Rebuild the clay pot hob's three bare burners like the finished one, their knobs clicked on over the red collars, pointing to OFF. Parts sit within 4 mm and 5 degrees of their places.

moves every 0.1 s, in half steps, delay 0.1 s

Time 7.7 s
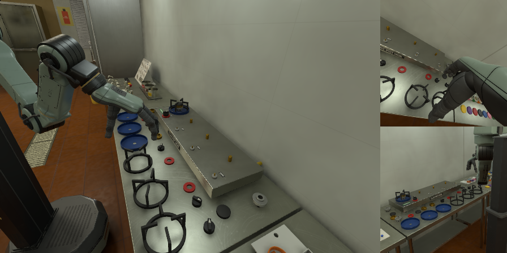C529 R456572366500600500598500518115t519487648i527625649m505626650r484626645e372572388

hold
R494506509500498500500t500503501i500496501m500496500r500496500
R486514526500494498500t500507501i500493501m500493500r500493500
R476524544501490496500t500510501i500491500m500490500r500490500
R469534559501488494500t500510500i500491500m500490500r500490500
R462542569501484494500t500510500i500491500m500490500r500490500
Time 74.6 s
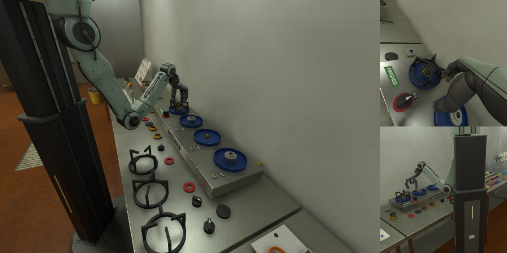C529 R482603527500600500558500582069t519512649i531600650m508600650r486549580e425600449

R424492575500492500500
R424498575500492502500
R424504575502492502500
R424510575502494500500
R427530571500494500500
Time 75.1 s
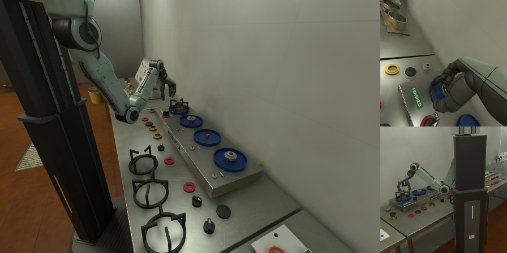C529 R461603548500600500552500585069t519512649i531600650m508600650r486549580e419598458

R431548568
R434558564502496502500
R436562561
R438564561502498500500
R440562561502498500500
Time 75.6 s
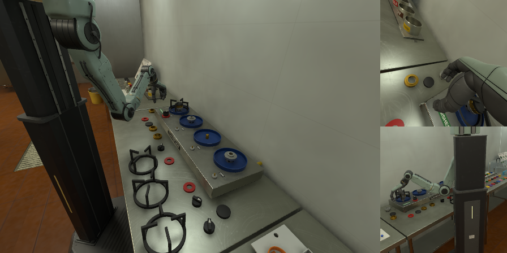C529 R442619566500600499549501587069t519512649i531601650m508600650r486549580e412597463

R443558556
R450552549502498500500
R465544537
R479536523
R487526510
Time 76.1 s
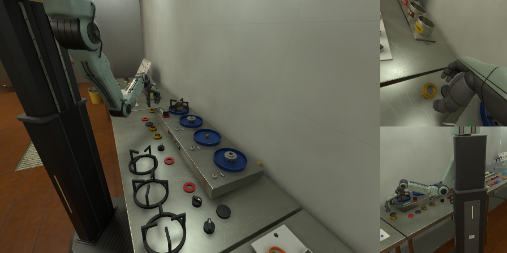C529 R430632579500600499548501588069t519512649i531601650m508600650r486549580e408595467

R495516505
hold
R502502500
hold
hold
hold
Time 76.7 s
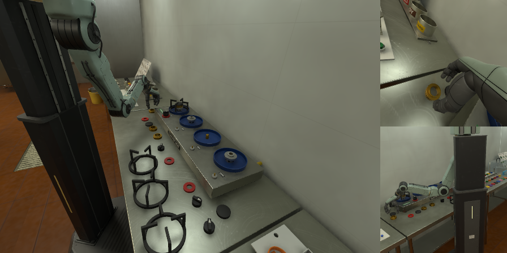C529 R429635579500600500548500588069t519512649i531601650m508600650r486549580e408595467

R498508500
R496518503
R494528503
R494534503
R496534503
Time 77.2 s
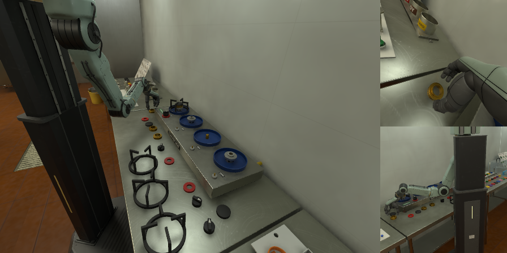C529 R428640580500600500548500588069t519512649i531601650m508600650r486549580e407595467

R498528500t500502500i500498500m500498500
R498520500t500506500i500495500m500495500
R500514500i500495500m500495500
R500508500t500505500i500495500m500495500
R500506498t500504500i500495500m500495500
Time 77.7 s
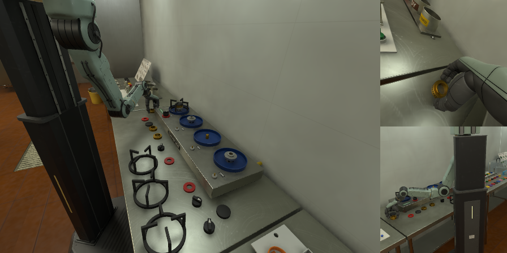C529 R428646580500600500548500588057t519518649i531594650m508594650r486549580e407596466

Rt500504500i500495500m500495500
Rt500504500i500495500m500495500
R500500500t500504500i500495500m500495500
Rt500498500i500495500m500495500
Rt500505499i500498499m500497499
Rt501518497i499493499m500493498r500500497
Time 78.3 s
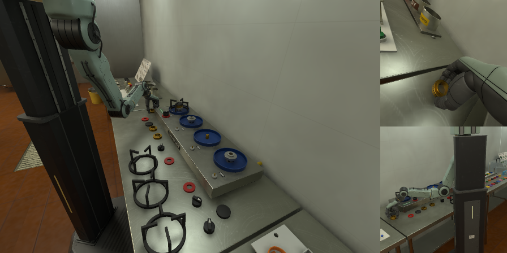C529 R428646580500600500548500588049t519519649i531588650m508587650r486549580e407596466

Rt503530493i499489497m500489496r500500496
Rt503531493i498487498m500487496
Rt502531493i498484497m500485496r500500497
Rr500500497
R500496500m500485495r500500497
